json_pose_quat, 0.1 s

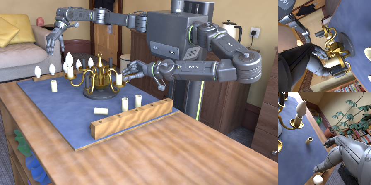R 526 -376 184, 0 0 -100, 94 34 0, 73, tips 13 -4 104, 20 82 105, 5 82 105, -9 34 56, -18 33 50. L 410 33 147, 78 -55 -31, 54 83 -10, 41, tips 12 -13 105, 20 -66 105, 6 -66 105, -9 -33 54, -18 -33 49. Base. Camera 1094 820 521, -64 -65 -40, -73 69 4
{"right": {"position": [0.526, -0.376, 0.184], "rotation": [0.001, -0.573, -0.820, 0.002], "gripper": 0.073, "thumb": [0.013, -0.004, 0.104], "index": [0.020, 0.082, 0.105], "middle": [0.005, 0.082, 0.105], "ring": [-0.009, 0.034, 0.056], "little": [-0.018, 0.033, 0.050]}, "left": {"position": [0.410, 0.033, 0.147], "rotation": [0.548, 0.201, 0.785, -0.207], "gripper": 0.041, "thumb": [0.012, -0.013, 0.105], "index": [0.020, -0.066, 0.105], "middle": [0.006, -0.066, 0.105], "ring": [-0.009, -0.033, 0.054], "little": [-0.018, -0.033, 0.049]}, "base": [0.000, 0.000, 0.000]}

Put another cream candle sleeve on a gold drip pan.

{"right": {"thumb": [0.013, -0.004, 0.105], "index": [0.020, 0.082, 0.106]}, "left": {"position": [0.420, 0.068, 0.143], "rotation": [0.494, 0.241, 0.815, -0.186], "thumb": [0.013, -0.012, 0.105], "index": [0.020, -0.067, 0.105], "middle": [0.006, -0.067, 0.105], "ring": [-0.009, -0.034, 0.055]}}
